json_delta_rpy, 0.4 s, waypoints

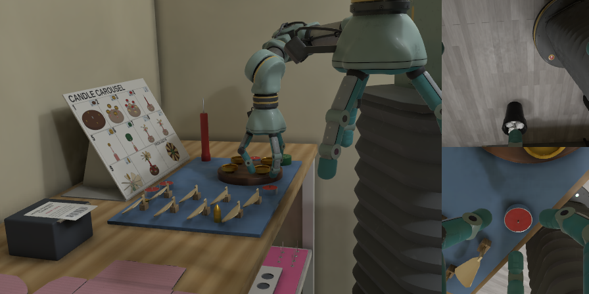R 329 -311 71, 0 -1 -100, -94 34 0, 54, tips 0 -35 147, 30 18 146, -30 18 146. L 348 290 255, 0 0 -100, 0 -100 0, 142, tips 0 82 147, 71 -41 147, -71 -41 147. Base. Camera 590 781 389, -13 -96 -23, -99 15 -4

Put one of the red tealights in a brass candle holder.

{"right": {"position": {"x": -4.9, "y": 7.6, "z": -43.3}, "rotation": {"roll": 0.4, "pitch": 0.2, "yaw": 0.0}, "thumb": {"thumb_x": 0.0, "thumb_y": 0.0, "thumb_z": 0.1}, "index": {"index_x": -0.1, "index_y": 0.2, "index_z": 0.0}, "middle": {"middle_x": 0.2, "middle_y": -0.5, "middle_z": 0.0}}, "left": {"position": {"x": -0.3, "y": -0.1, "z": -0.2}, "rotation": {"roll": 0.1, "pitch": 0.0, "yaw": 0.0}}}
